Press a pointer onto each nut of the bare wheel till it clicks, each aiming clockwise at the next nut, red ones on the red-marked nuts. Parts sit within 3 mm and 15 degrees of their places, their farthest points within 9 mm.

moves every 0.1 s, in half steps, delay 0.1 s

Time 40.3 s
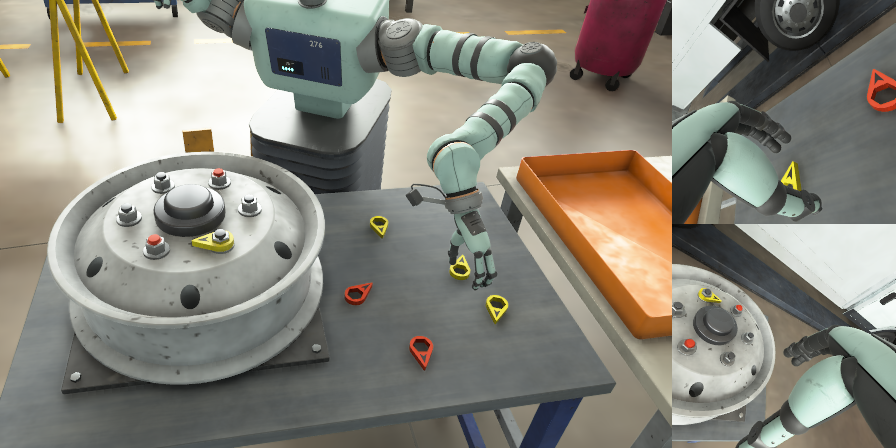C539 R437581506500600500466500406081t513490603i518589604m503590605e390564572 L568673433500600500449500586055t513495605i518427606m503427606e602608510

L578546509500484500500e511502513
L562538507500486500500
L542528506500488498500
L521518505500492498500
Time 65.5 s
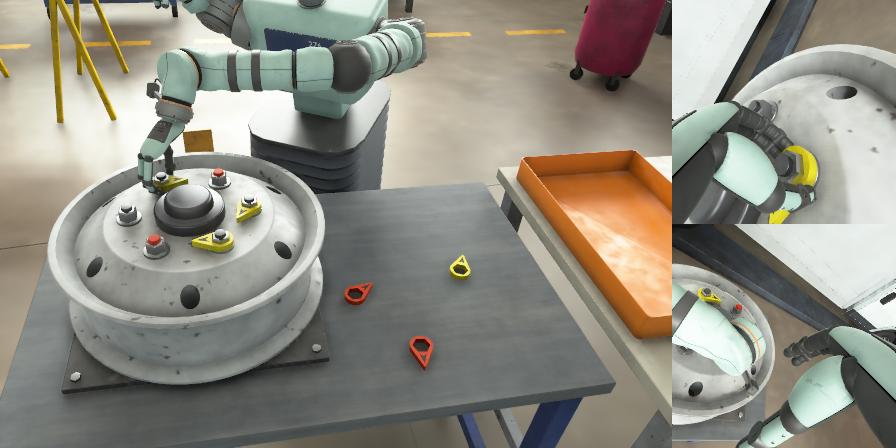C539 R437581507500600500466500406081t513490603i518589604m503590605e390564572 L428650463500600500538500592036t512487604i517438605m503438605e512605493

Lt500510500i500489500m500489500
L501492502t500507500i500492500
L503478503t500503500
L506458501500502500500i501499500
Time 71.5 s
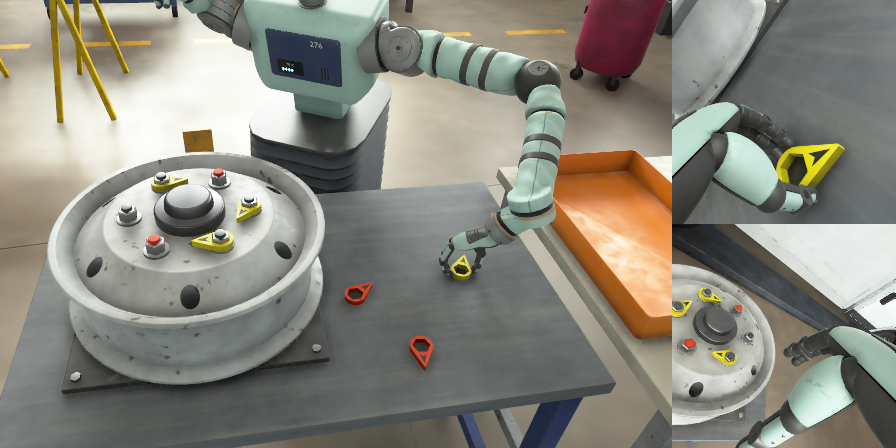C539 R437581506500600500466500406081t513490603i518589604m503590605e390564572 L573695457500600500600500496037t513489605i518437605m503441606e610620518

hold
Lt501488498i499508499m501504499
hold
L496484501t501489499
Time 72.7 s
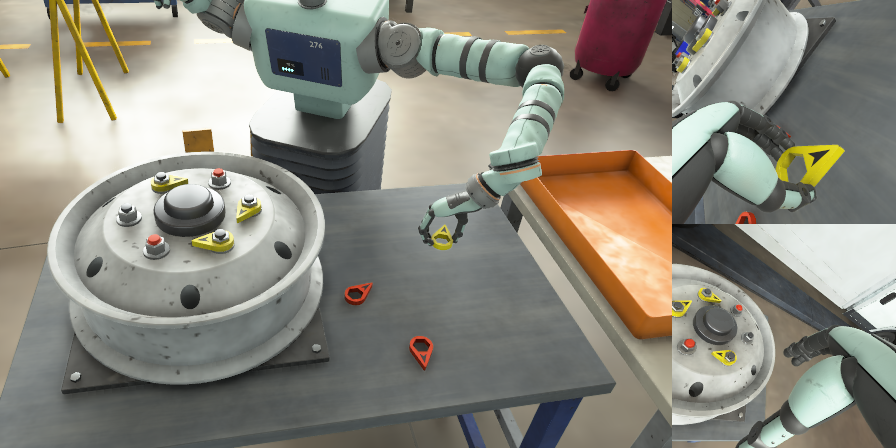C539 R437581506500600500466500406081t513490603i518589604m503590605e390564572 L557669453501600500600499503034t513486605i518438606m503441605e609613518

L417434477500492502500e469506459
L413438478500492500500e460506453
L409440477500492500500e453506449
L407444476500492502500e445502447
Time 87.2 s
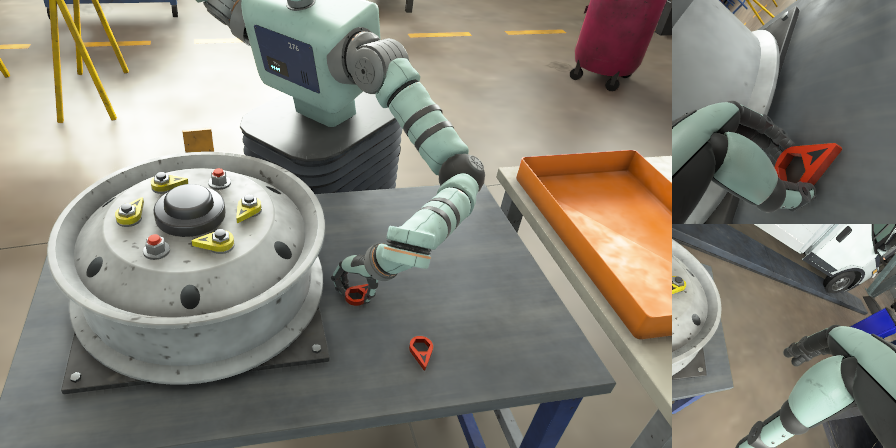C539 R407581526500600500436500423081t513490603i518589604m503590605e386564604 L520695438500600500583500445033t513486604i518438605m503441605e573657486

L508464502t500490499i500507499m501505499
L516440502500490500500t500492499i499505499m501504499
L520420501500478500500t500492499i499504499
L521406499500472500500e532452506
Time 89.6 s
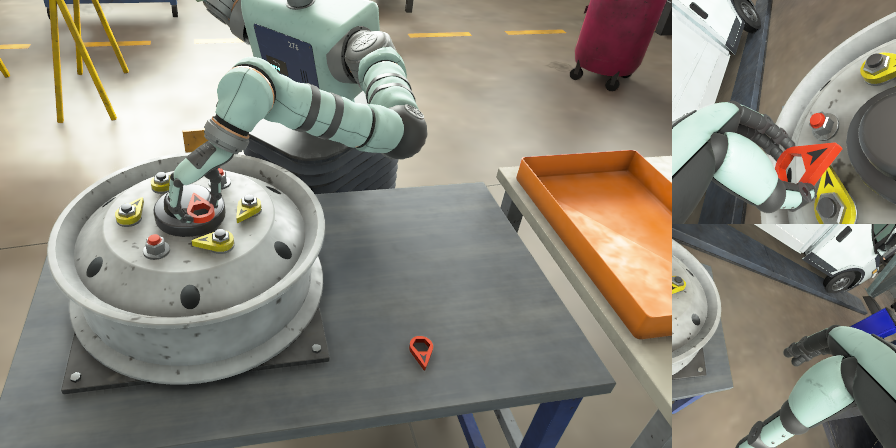C539 R407581526500600500436500423081t513490603i518589604m503590605e386564604 L453634422500600501576499565033t513486604i518439605m503441605e536620463

L420502492498468500500
L443504496498474500500
L465504499498480501500
L483502502498488501500t500492499i499505499
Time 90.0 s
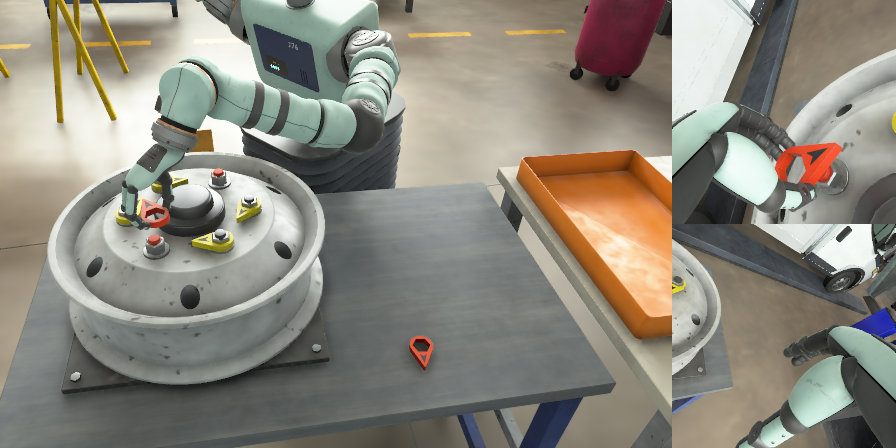C539 R407581526500600500436500423081t513490603i518589604m503590605e386564604 L437635419500600501560499580033t513486604i518439605m503441605e517618463

Lt500493499i499504499
L501498502498500500500m500503499
L501498502
L501500504t500491499i500505499m500504499
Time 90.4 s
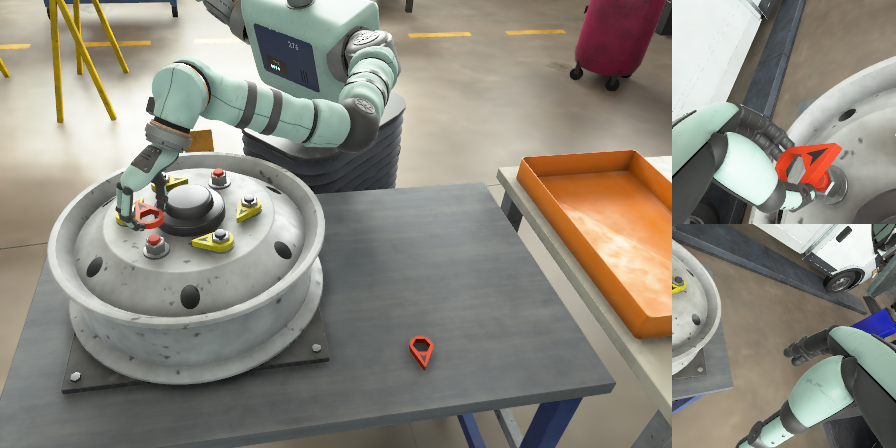C539 R407581526500600500436500423081t513490603i518589604m503590605e386564604 L436636419500600500557500582034t513486604i518438605m503441605e515618464

L500516502500502500500t500486498i500508499m500505498
L502532500
L502540500t500485498i499509499m501506499
L502538500m501506498
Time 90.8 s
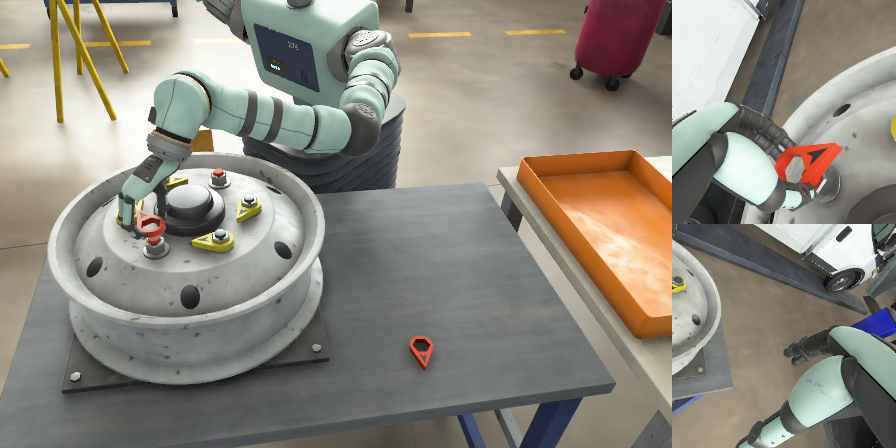C539 R407581526500600500436500423081t513490603i518589604m503590605e386564604 L436640419500600500558500582033t513486604i518439605m503441605e516620463

L501530502
L501522504
L501510504
Lt501484497i499510498m500507498
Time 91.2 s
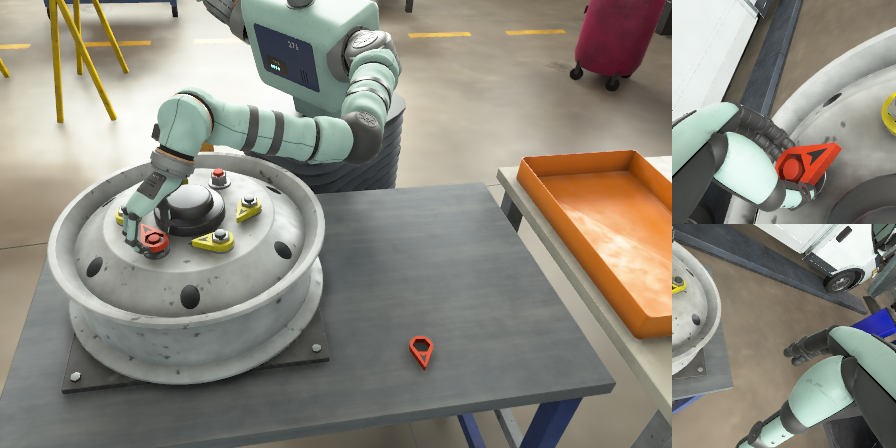C539 R407581526500600500436500423081t513490603i518589604m503590605e386564604 L436647419500600500558500582033t513486605i518439606m503441605e517624463

Lt501486497i499508498m500506498
hold
hold
hold
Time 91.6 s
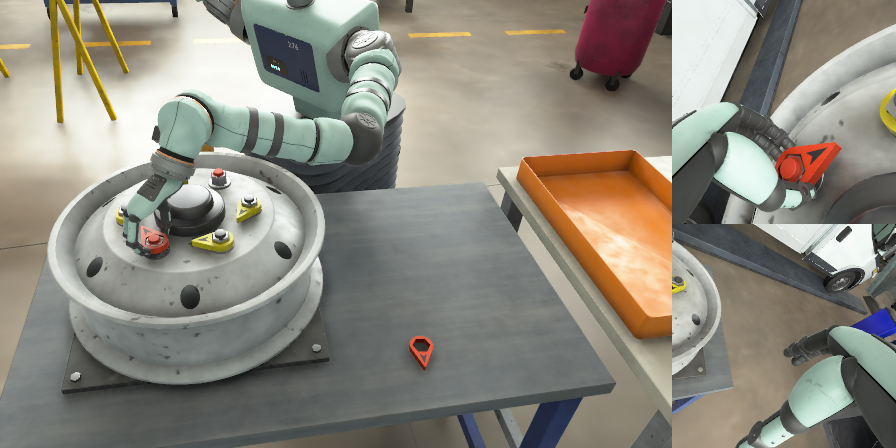C539 R407581526500600500436500423081t513490603i518589604m503590605e386564604 L436648419500600500558500582033t514486604i518439605m503441605e517624463

hold
L504496501
hold
Lt499485497i500509498
Lt499483497i500511498m501507498
Lt499481496i499512497
L502500500t501472492i499517495m501511496
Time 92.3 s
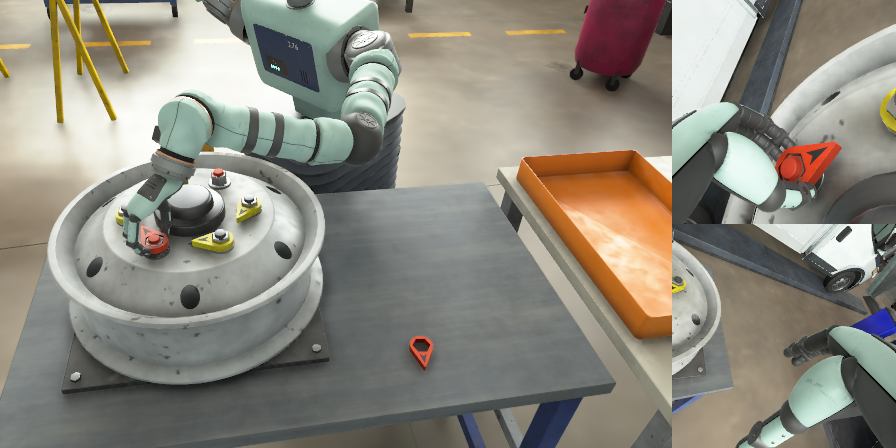C539 R407581526500600500436500423081t513490603i518589604m503590605e386564604 L436648419500600500558500582032t514485604i518439605m503441605e517624463

L502510500t501469490i498519494m501512496
L504518501t501468490i498520494m501513496
L504522501
L502522500
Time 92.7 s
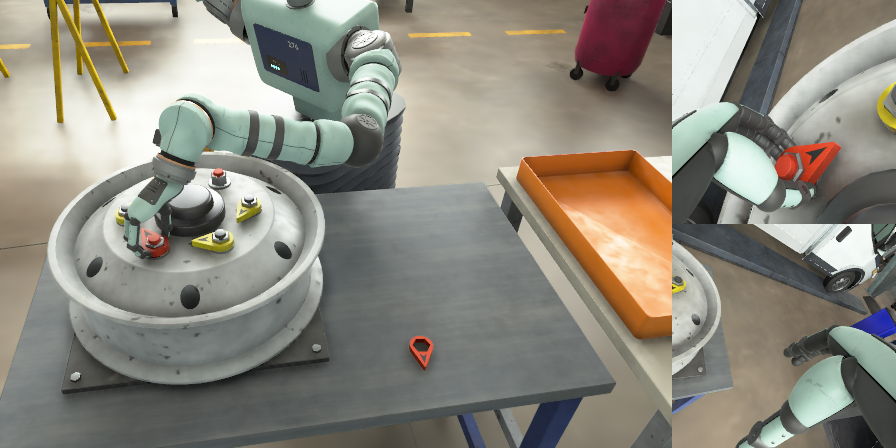C539 R407581526500600500436500423081t513490603i518589604m503590605e386564604 L436650419499600500558500582031t514485604i518440605m503442605e518626463

L502530499
L504532499
L504532499
L502526499
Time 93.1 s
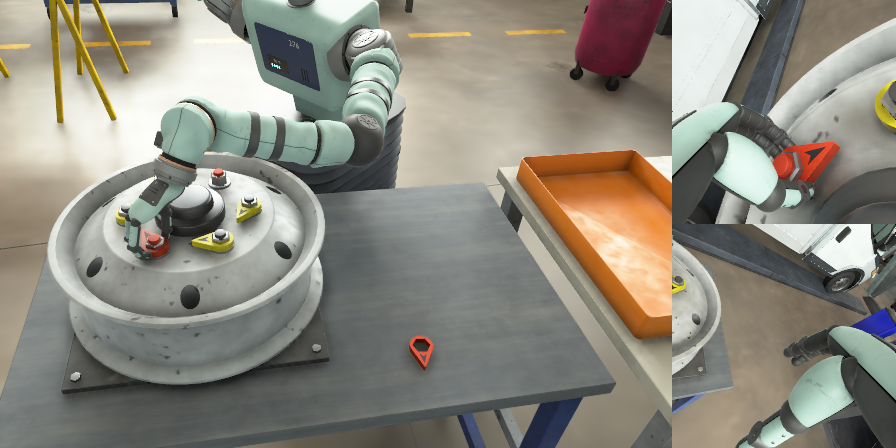C539 R407581527500600500436500423081t513490603i518589604m503590605e386564604 L436651419498600499558502582031t513484604i518440605m503441604e518626463

L504516499
L504506499
L504498499
L504494499
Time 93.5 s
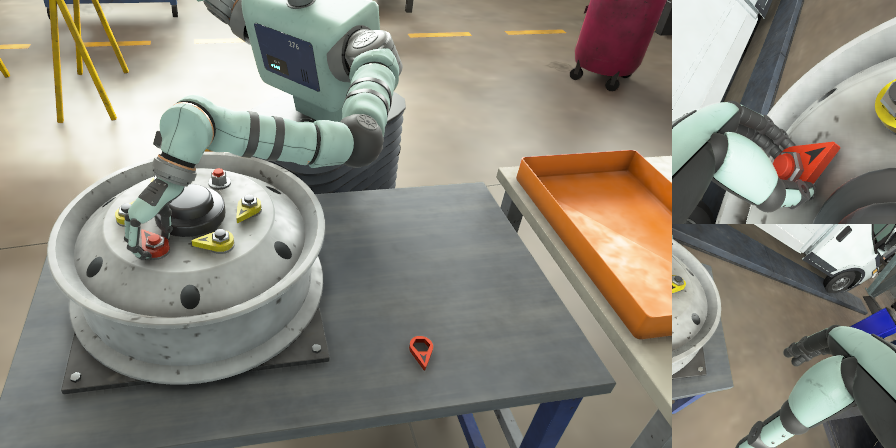C539 R406581526500600500436500423081t513490603i518589604m503590605e386564604 L436650419499600499558501582031t513485604i518440605m503442605e517626463

hold
Lt502468490
hold
hold
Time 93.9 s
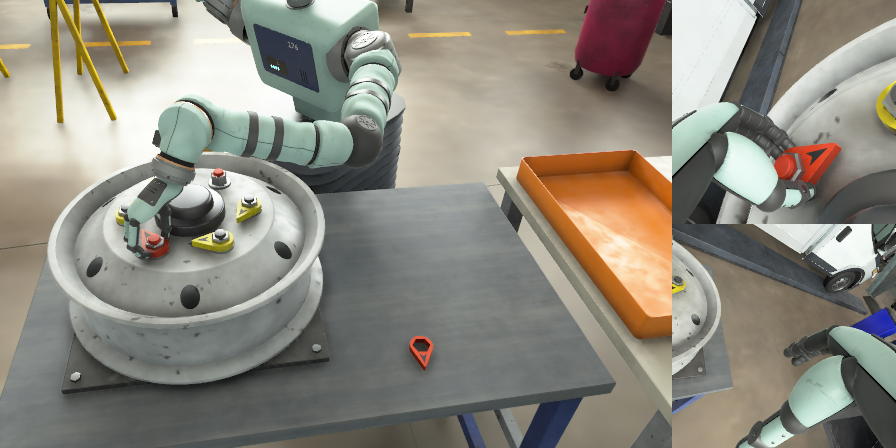C539 R407581526500600500436500423081t513490603i518589604m503590605e386564604 L436650419500600500558500582031t514485605i518440605m504442606e518626463

L504498501t501483497i499510498m500506498
Lt499500500i500501500m500501500
L504500501t500501500i500499500m500499500
Lt500501500i500499500m500498500
Lt500501500i500498500m500498500
Lt500502500i500498500m500497500
Lt499507499i499492499m500491499
Lt499509499i499487499m500488499
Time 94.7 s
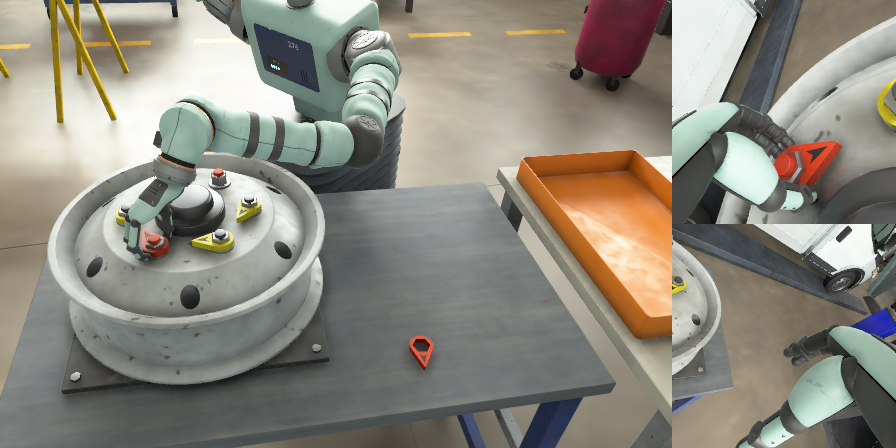C539 R407581526500600500436500423081t513490603i518589604m503590605e386564604 L436650419500600500558500582038t514488605i519437606m503439606e518626463

L501492502t499505500i499491500
L503476503500500498500i500497500
L510458502500502498500
L525440500500510500500
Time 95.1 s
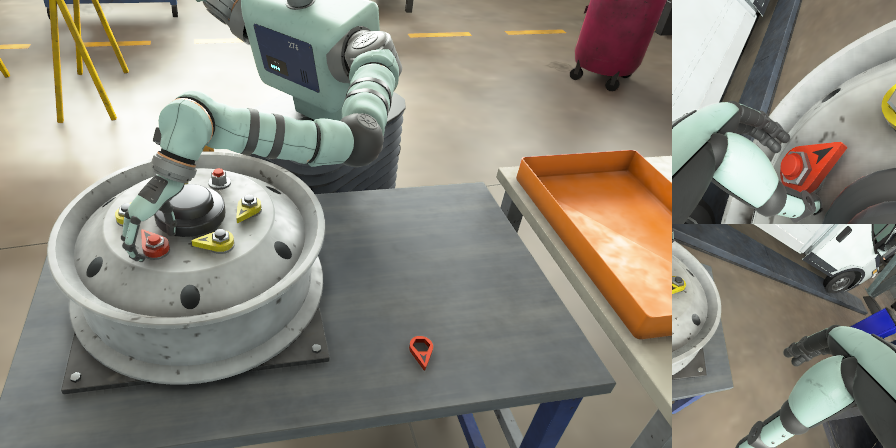C539 R407581526500600500436500423081t513490603i518589604m503590605e386564604 L437647419500600500558499582056t513495604i518426605m503427605e518625463

L546434497500516500500
L574442494500520500500
L595458493500522500500
L605478492500522500500
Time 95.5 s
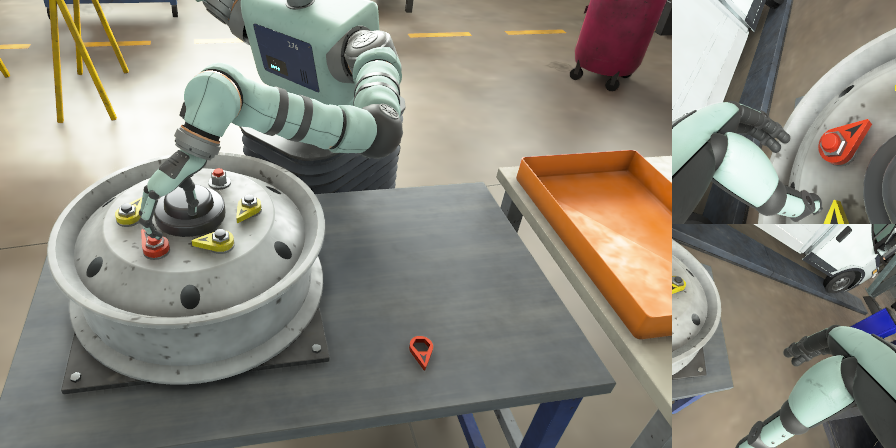C539 R407581526500600500436500423081t513490603i518589604m503590605e386564604 L449635417500600500568500574055t513495605i518427605m503427605e525620462

L609492493500522500500
L609504493502522499500
L607510492502522499500
L605516492500522500500
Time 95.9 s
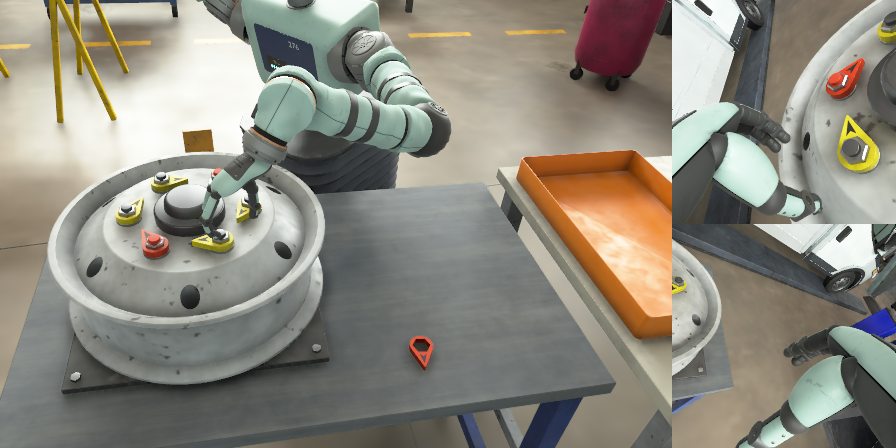C539 R407581526500600500436500423081t513490603i518589604m503590605e386564604 L473635415500600500579500561055t513495605i518427605m503427605e546619465

L605520492500522500500
L605524492502524499500
L603528493502524499500
L601534493500522498500
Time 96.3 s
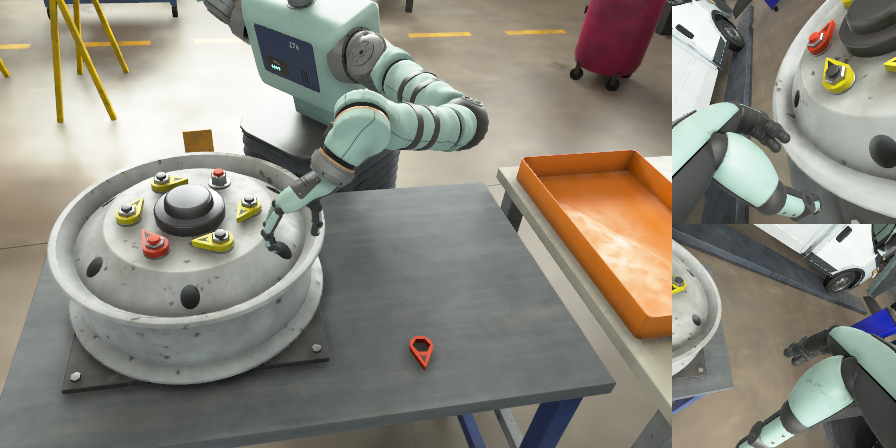C539 R407581526500600500436500423081t513490603i518589604m503590605e386564604 L493639413500600500587500548055t513495605i518427605m503427605e563619471

L601538493500522498500
L598540494500522498500
L596544495500522498500
L594550495500522498500
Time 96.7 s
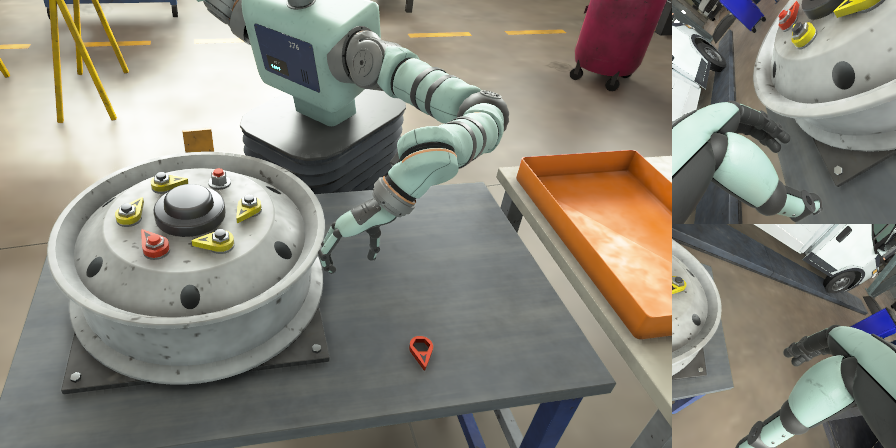C539 R407581526500600500436500423081t513490603i518589604m503590605e386564604 L517649411500600500595500531055t513495605i518427605m503427605e574619477

L590558496500522500500
L585566497500524498500
L579572497500524498500
L567578496500522498500
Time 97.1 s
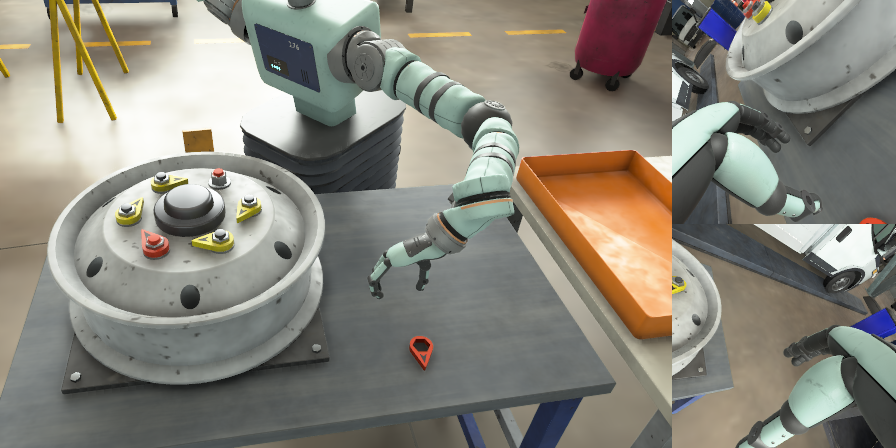C539 R407581526500600500436500423081t513490603i518589604m503590605e386564604 L537663409500600500599500514055t513495605i518427605m503427605e577625480

L554584499499522498500
L537582501499522498500
L520570501500522498500
L508548502501518496500
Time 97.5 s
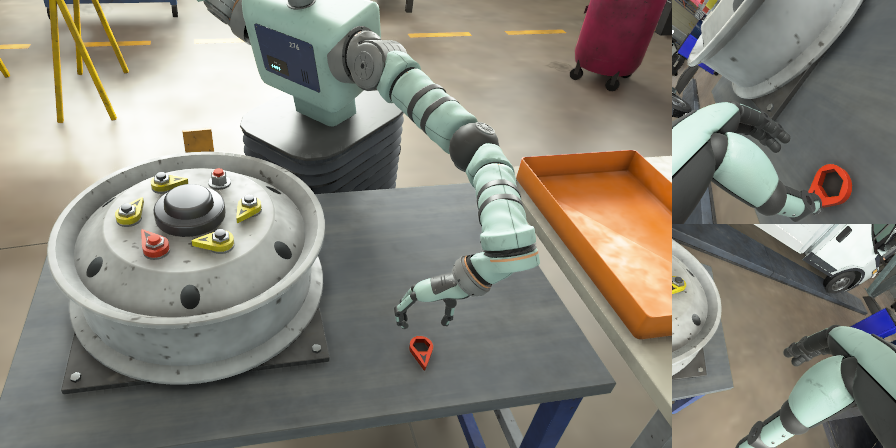C539 R407581526500600500436500423081t513490603i518589604m503590605e386564604 L548681408499600500600501498055t513495605i518427605m503427605e573635478

L501528504501514496500
L499510506
hold
L499496504
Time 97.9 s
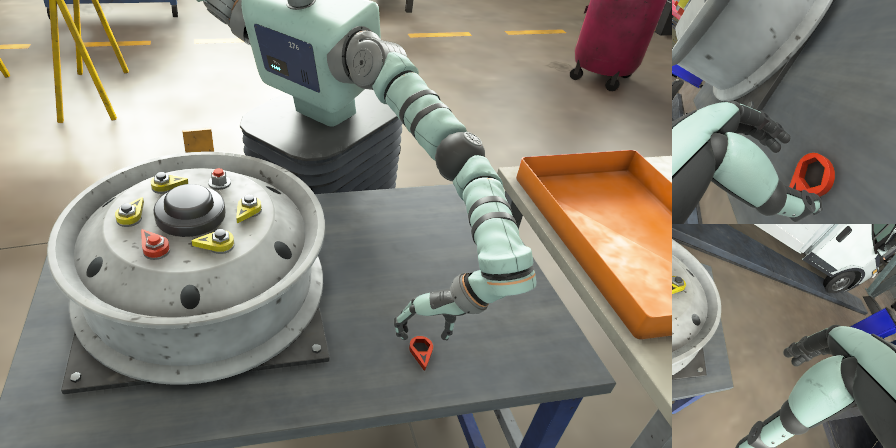C539 R407581526500600500436500423081t513490603i518589604m503590605e386564604 L548687408501600501599500489055t513495605i518427605m503427605e567638475

hold
hold
hold
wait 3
L497512505498500501500t500496500i500505500m500504500
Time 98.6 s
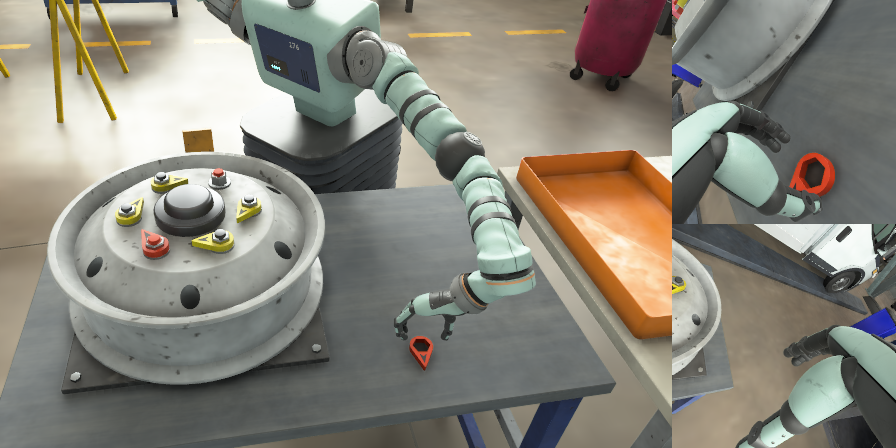C539 R407581526500600500436500423081t513490603i518589604m503590605e386564604 L548687408501600501599499489055t513495605i518427605m503427605e566638475

L496528507t500495500i500506500m500505500
L498530508t500495500m500505500
L499526506t500495500i500505500m500505500
L499514504t500496500i500505500m500505500
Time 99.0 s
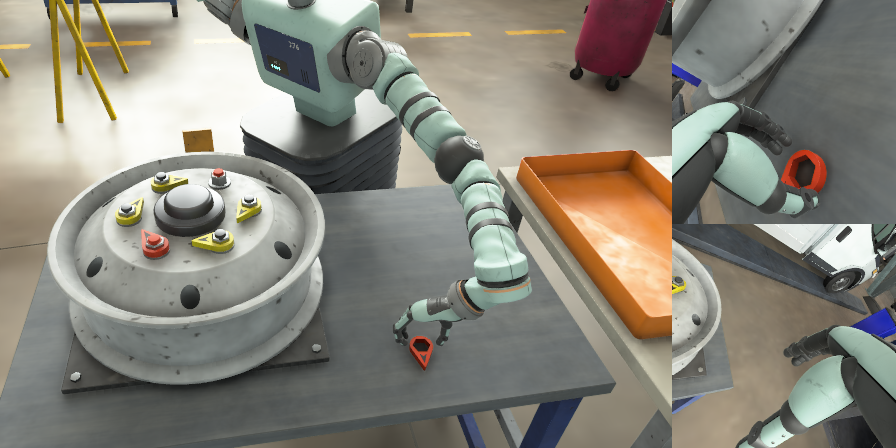C539 R407581526500600500436500423081t513490603i518589604m503590605e386564604 L548692409500600500599500489046t513491605i518432605m503431605e566641475

L499504504t500496500i500505500m500505500
Lt500496500i500505500m500505500
Lt500501500i500505500m500505500
Lt500498500i500501500m501500500
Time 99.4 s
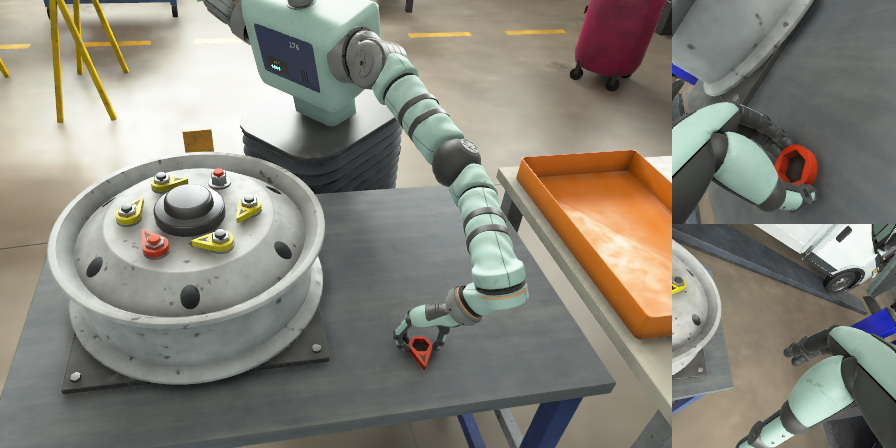C539 R407581526500600500436500423081t513490603i518589604m503590605e386564604 L548695409500600500599500489037t513487605i518438605m503436605e565642475

Lt500491499i500503500m500501500
Lt501484498i500506499m500502499
Lt501484497i500508498m500504499
Lt501484497i499511498m500507499
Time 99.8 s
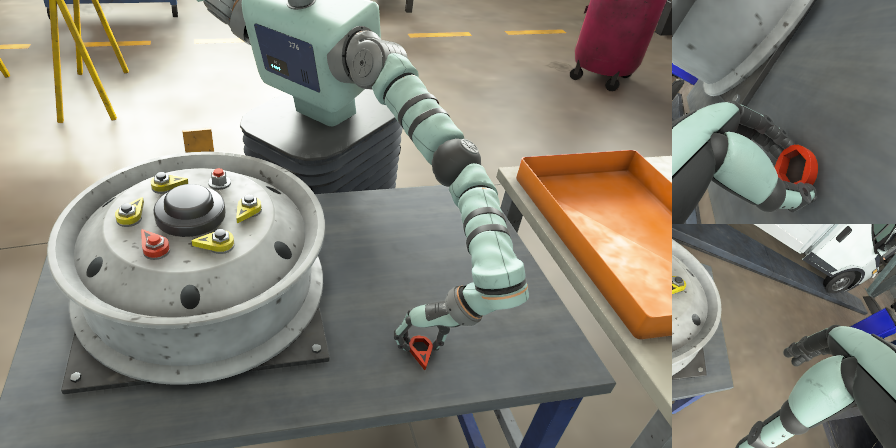C539 R407581526500600500436500423081t513490603i518589604m503590605e386564604 L548695409500600500599500489035t513486605i518438605m503437605e565642475

Lt500489498i499508498m500506499
L499494504t500490499m500505499
L499480504t500491499i500507499
L497462505500500502500i500506499m501504499
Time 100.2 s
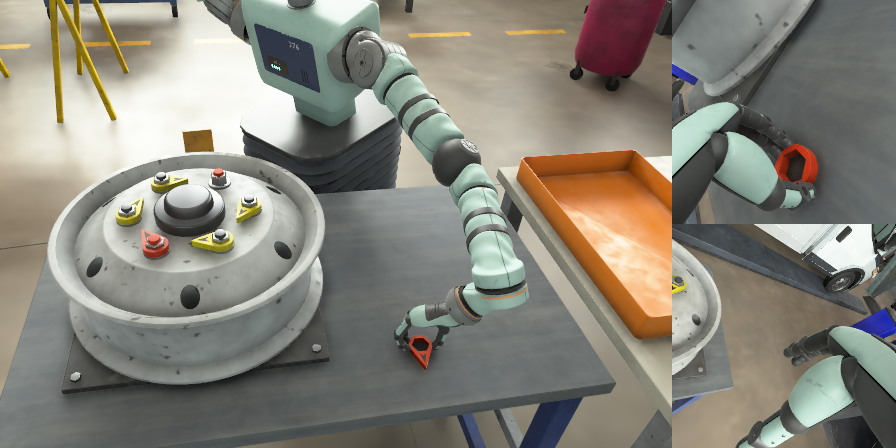C539 R407581526500600500436500423081t513490603i518589604m503590605e386564604 L548695409500600500599500489034t513485605i518439605m503438605e565642475

L492438508i500505499m501503499
L484418513t500491498
L476410523
L464406528t501490498i499506499
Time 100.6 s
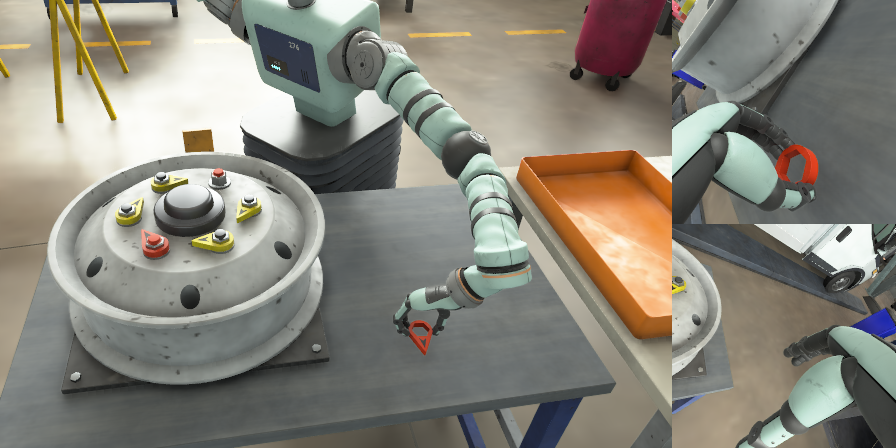C539 R407581526500600500436500423081t513490603i518589604m503590605e386564604 L546683410500600500599500489035t513486605i518439605m504438605e571638477

L454408534t501489499m500504499
L445414538i499507499
L440422542
L435426545
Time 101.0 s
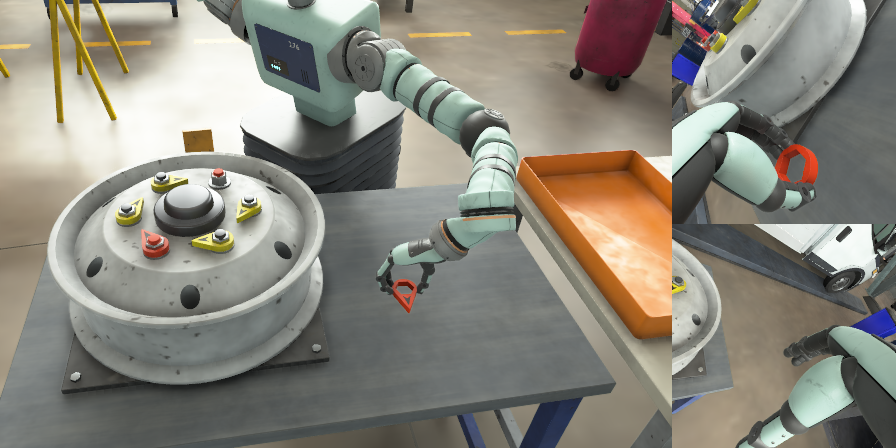C539 R407581526500600500436500423081t513490603i518589604m503590605e386564604 L536664416500600499599500489035t513486605i518439605m503438605e578628480

L430434546501494502500
L426440549501488502500
L423446553500484502500
L421450552500480502500
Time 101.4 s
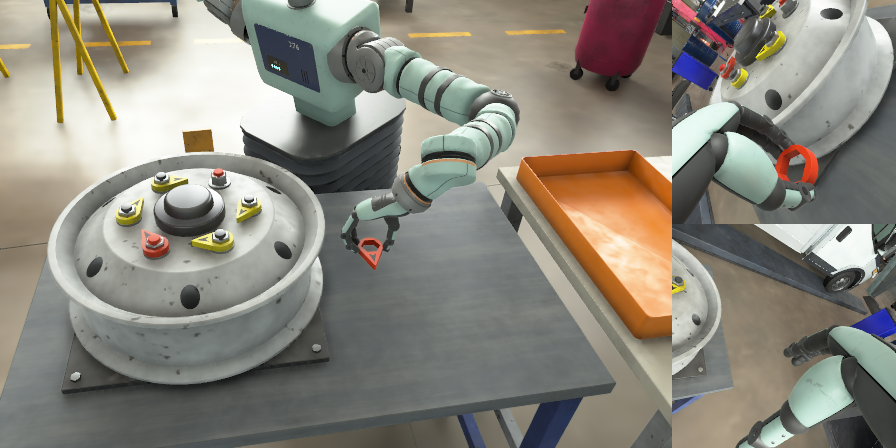C539 R407581526500600500436500423081t513490603i518589604m503590605e386564604 L523651424500600500600500492035t513486605i518439605m503438605e580620483

L418454554500478502500
L418460555501478502500
L416466555501478502500
L416468555500478502500e476468488
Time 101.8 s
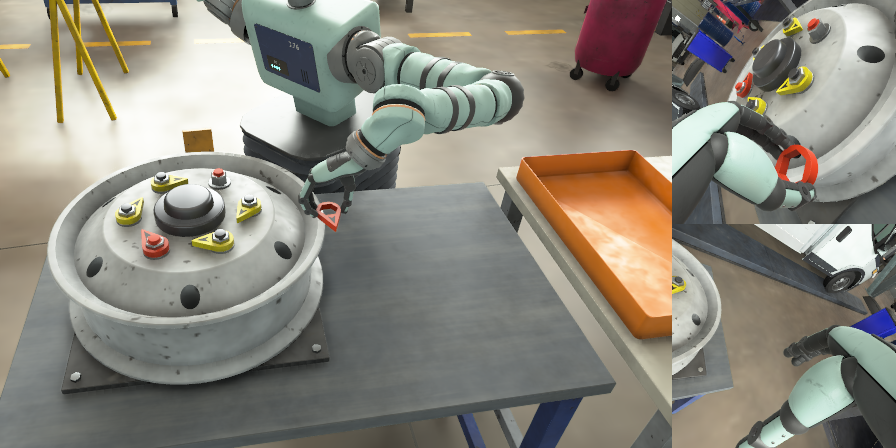C539 R407581526500600500436500423081t513490603i518589604m503590605e386564604 L505642435501600499600499507035t513486605i518439605m503438605e580611484

L415472557500478502500e468508471
L412478556499478504500
L410480555499478504500
L409482557500478502500
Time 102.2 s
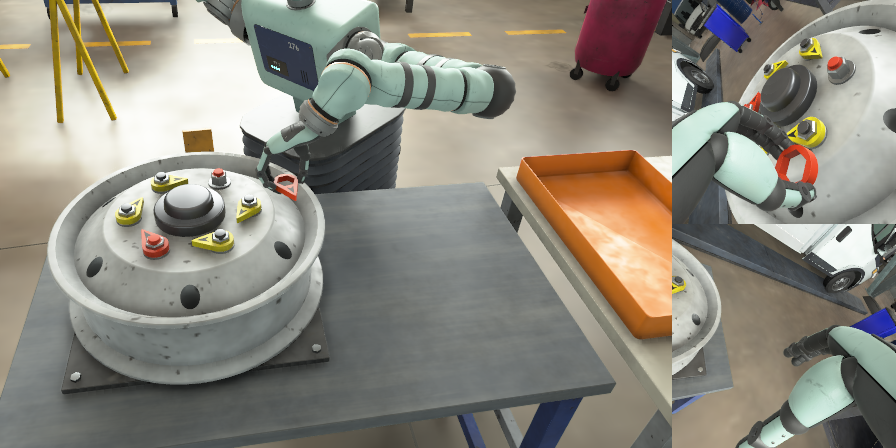C539 R407581526500600500436500424081t513490603i518589604m503590605e386564604 L484636448501600500597499526035t513486605i518439605m503438605e573609479

L411488558500480502500
L413492558500480502500
L421496552501478502500
L433500545501478502500
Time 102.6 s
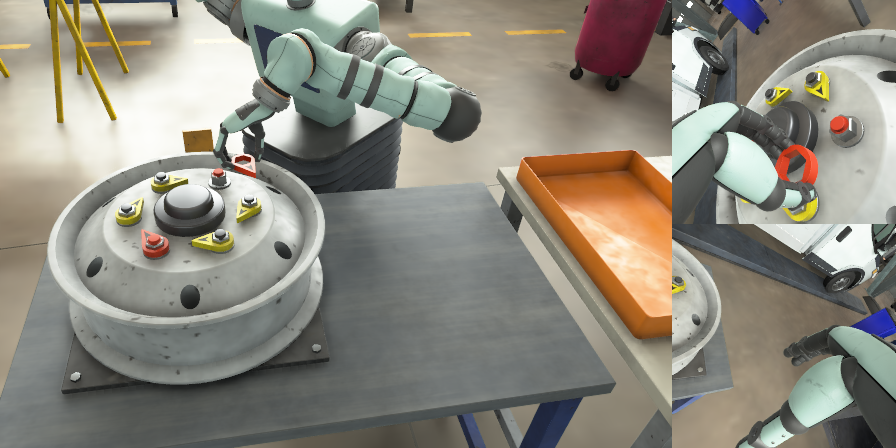C539 R407581526500600500436500423081t513490603i518589604m503590605e386564604 L465634460501600499591500541035t513486605i518439605m503438605e556614468

L455504532500482502500
L474504520500486502500
L489502512t500491498i500506499
Lt500492499i500505499m500503499
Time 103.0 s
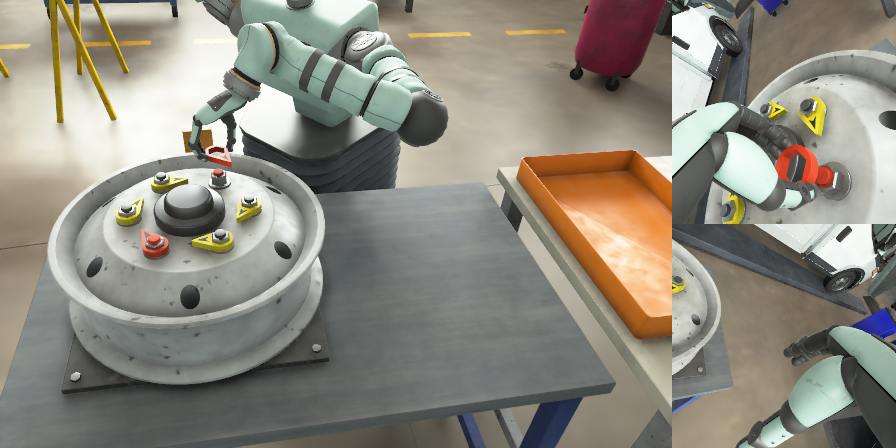C539 R407581526500600500436500423081t513490603i518589604m503590605e386564604 L454636467500600499585500553035t513486605i518439605m503438605e543614464

hold
hold
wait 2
L502498500
hold
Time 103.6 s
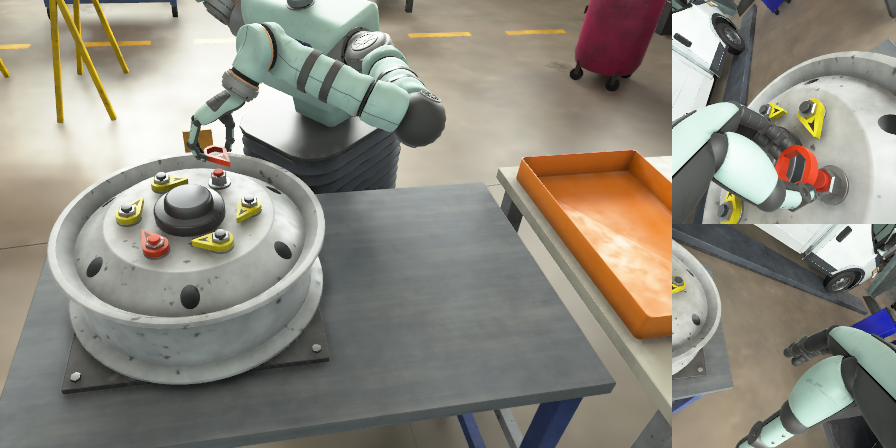C539 R407581526500600500436500423081t513490603i518589604m503590605e386564604 L453636467499600500585501553035t513486605i518439605m503438605e543614464

hold
hold
L501514502500504500500t501488498i500507498m501504499
L503532503500508500500t501485497i500509498m501505499
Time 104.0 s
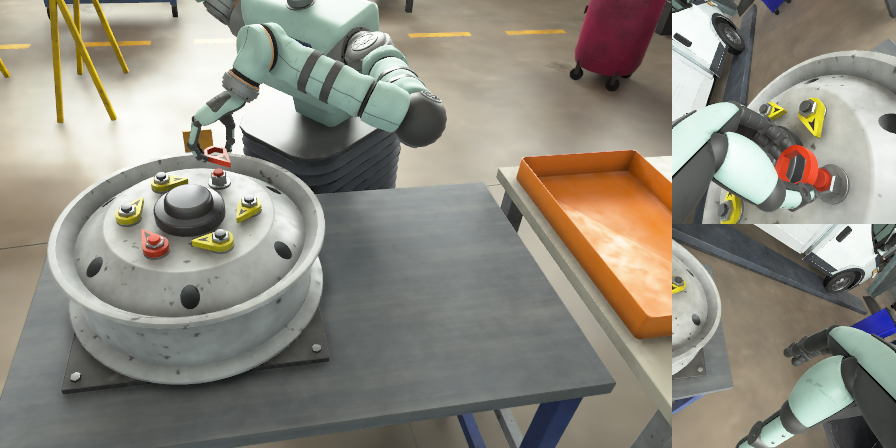C539 R407581526500600500436500423081t513490603i518589604m503590605e386564604 L453636467499600500585501553035t513486605i518439605m503438605e543614464

L503538503
L503538503500502500500m500505499
L501532504i499509498
L499522504
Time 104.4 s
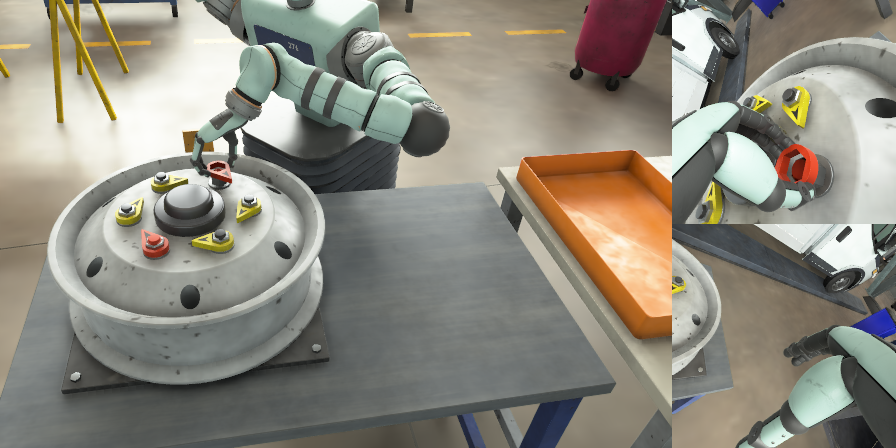C539 R407581526500600500436500423081t513490603i518589604m503590605e386564604 L454644467499600500586501550034t513485604i519439605m504438605e545619464

L501510502
L501502502
hold
hold
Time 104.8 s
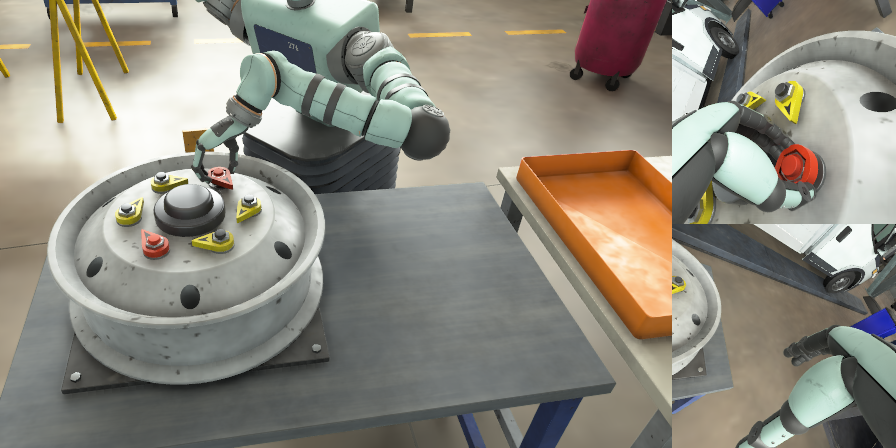C539 R407581526500600500436500423081t513490603i518589604m503590605e386564604 L454648467499600500586501550034t513485604i518439605m503438605e546621464

L500506502t501483497i499511498m500506499
L500514502500502500500t502478495i499514497m501508498
L501518502t502477495
L501520502t502476494i499515496e496522501
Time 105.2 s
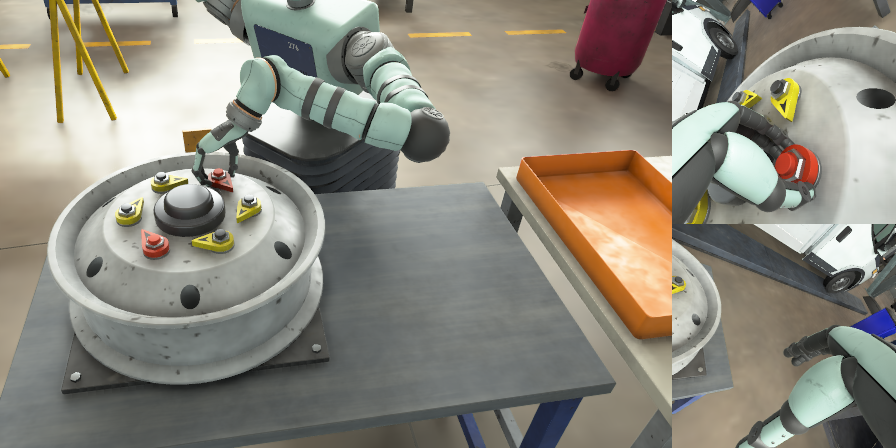C539 R407581526500600500436500423081t513490603i518589604m503590605e386564604 L454650467499600500587501549033t513485604i518440605m503439605e546622464

L500524502t502473492i499517495m500509497
L500530502t502471491i499518494m500510497
L500530502t503468489i499520493m501511497
L500526500i499520494
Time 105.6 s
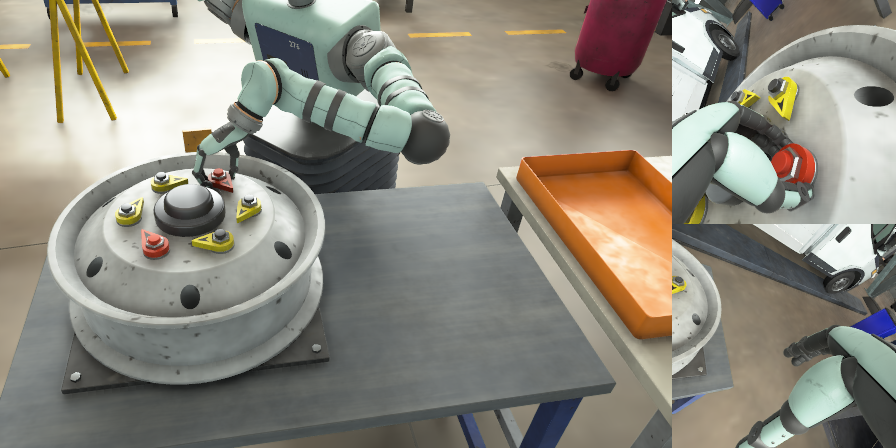C539 R407581527500600500436500423081t513490603i518589604m503590605e386564604 L454651468498600499587502550032t512484604i518440605m502439604e546624465

L500516500
L502506500t504468490
L502498500
L501494502
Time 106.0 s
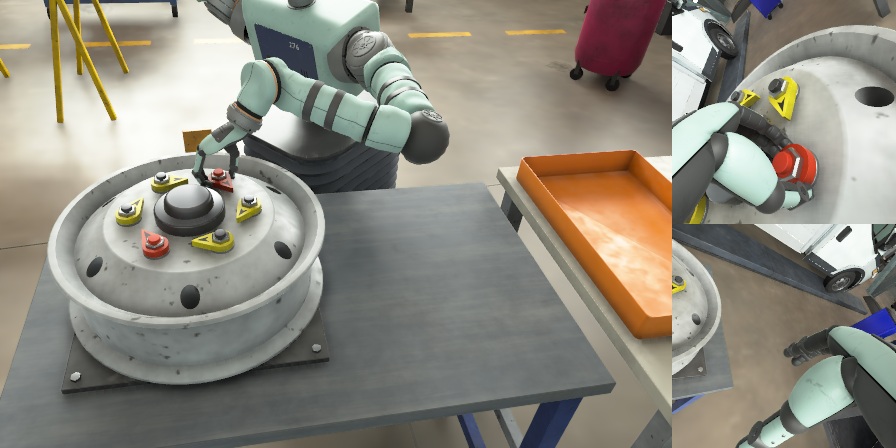C539 R407581526500600500436500423081t513490603i518589604m503590605e386564603 L454651467499600500587501550032t512485604i517440605m503439604e546624464

L501494502
L501494502
hold
Lt502475493i500515496m500508498
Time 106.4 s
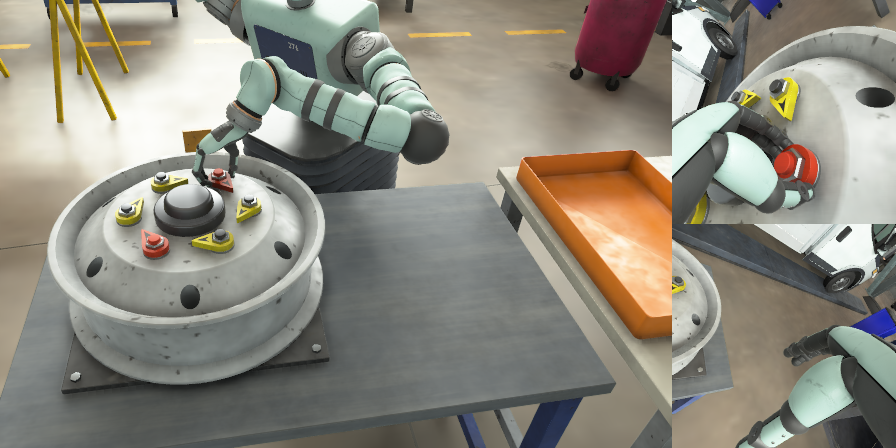C539 R407581526500600500436500423081t513490603i518589604m503590605e386564604 L454650467499600500587501549032t512485604i517440605m503439605e546623464

Lt501481496i500512497m500506498
L500496502t500493499i500504499m500502499
L500498502499500498500t500501500i499500500m501500500
Li499499500m501499500
L501492502t500501500i499498500m500498500
L501474502t500501500i500498500m500497500
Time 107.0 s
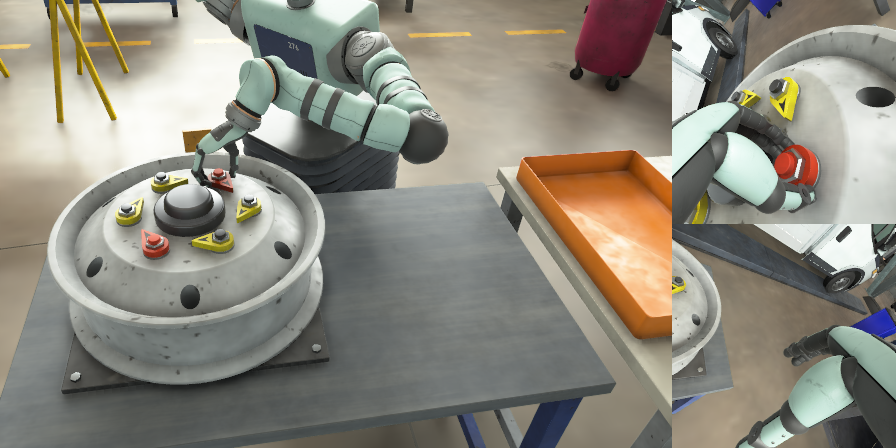C539 R407581526500600500436500423081t513490603i518589604m503590605e386564604 L454650467500600499587500550036t512487604i518439605m503438605e545623464

L501452502t500505500i500494500m500494500
L500422502t500508500i500489500m500490500
L500398502i500491500m500492500
L501394504t500503500
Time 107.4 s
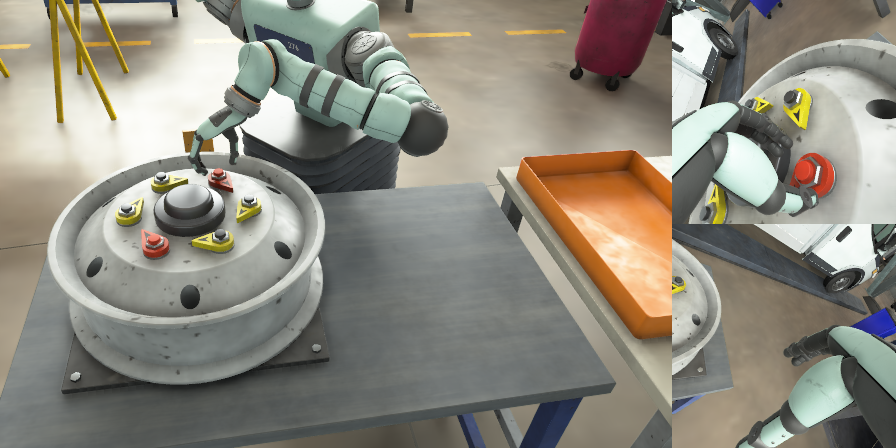C539 R407581526500600500436500423081t513490603i518589604m503590605e386564604 L454640467500600499587500549047t512492604i517432605m503432605e544617464

L501402504
L500424502
L500452502
L501476502
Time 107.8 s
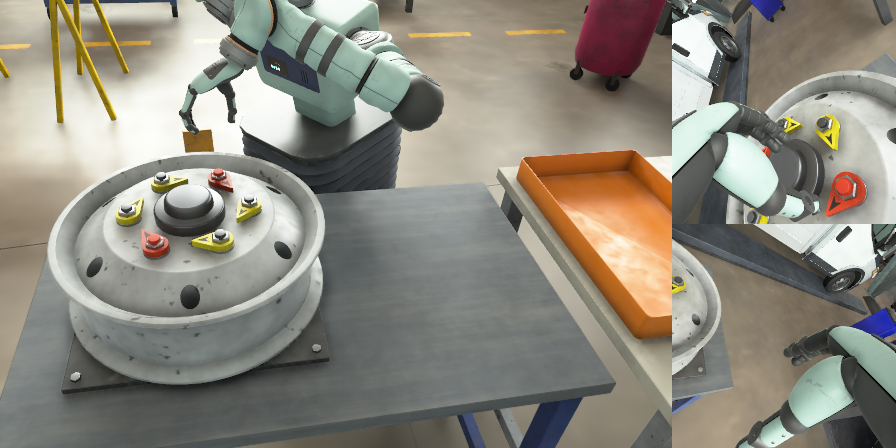C539 R407581526500600500436500423081t513490603i518589604m503590605e386564604 L454620467500600499587500549055t512495604i517427605m503427605e541606465

L501490502
hold
hold
hold
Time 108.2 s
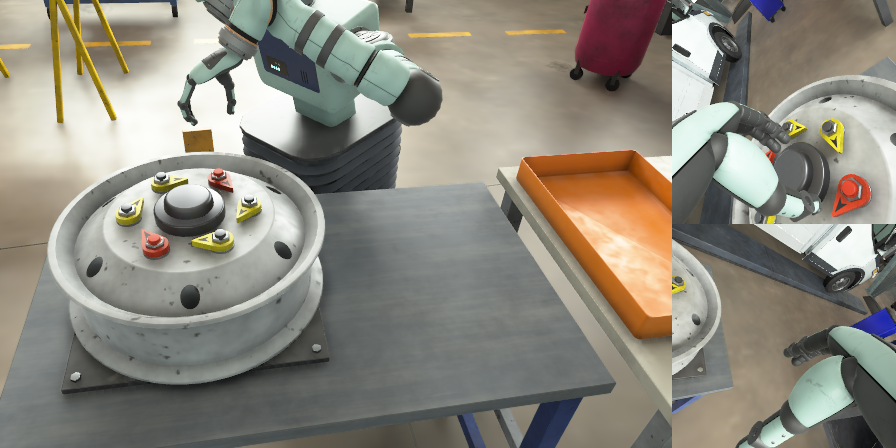C539 R407581526500600500436500423081t513490603i518589604m503590605e386564604 L454617467500600499587500549055t512495604i517427605m503427605e540605465

hold
hold
hold
hold
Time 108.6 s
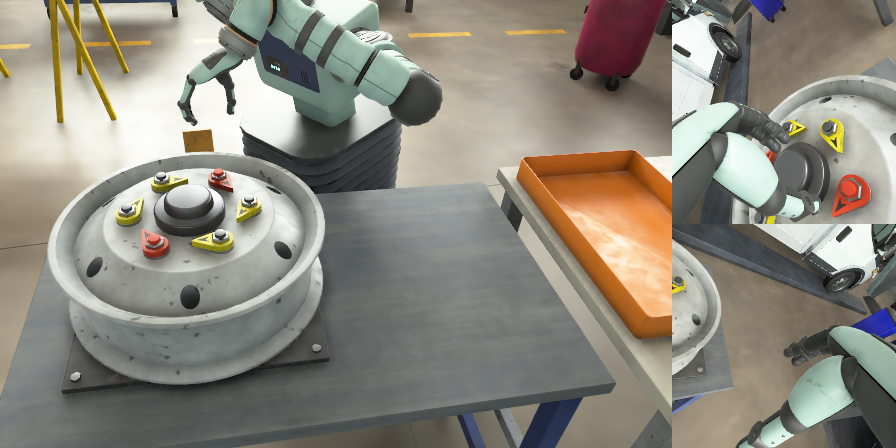C539 R407581526500600500436500423081t513490603i518589604m503590605e386564604 L454617467500600499587500549055t512495604i517427605m503427605e540605465

hold
hold
hold
hold
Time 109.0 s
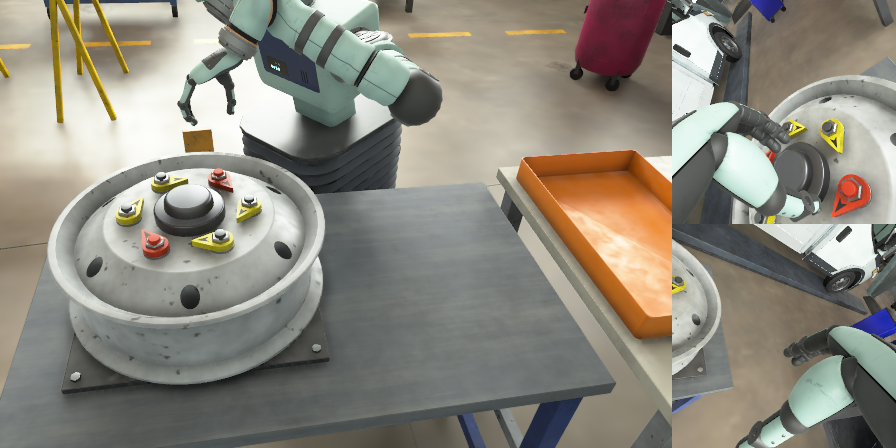C539 R407581526500600500436500423081t513490603i518589604m503590605e386564604 L454617467500600499587500549055t512495604i517427605m503427605e540605465

done
